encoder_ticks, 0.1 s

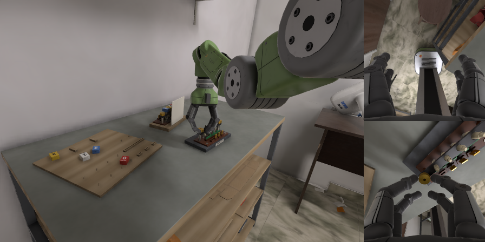R joints 70 -24 72 54 126 140 -142, 205 -533 75, -3 12 -99, -95 -30 0, 23, tips 19 -19 146, 18 20 146, -18 14 145, -18 -14 144. L joints -18 -21 83 57 105 165 -148, 452 78 190, 0 0 -100, 0 -100 0, 126, tips 18 74 147, 18 -74 147, -18 -74 147, -18 74 147. Torso joints 809. Base. Camera 190 102 357, 13 -92 -37, -99 -16 6
2844,1774,2870,2662,3486,3643,437,23,19,-19,146,18,20,146,-18,14,145,-18,-14,144,1847,1806,2988,2696,3240,3925,369,126,18,74,147,18,-74,147,-18,-74,147,-18,74,147,809,0,0,2048

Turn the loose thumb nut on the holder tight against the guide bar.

2840,1764,2896,2637,3483,3623,313,24,19,-19,146,18,20,146,-18,19,146,-18,-19,146,1847,1804,2989,2697,3240,3926,369,126,18,74,147,18,-74,147,-18,-74,147,-18,74,147,809,0,0,2048
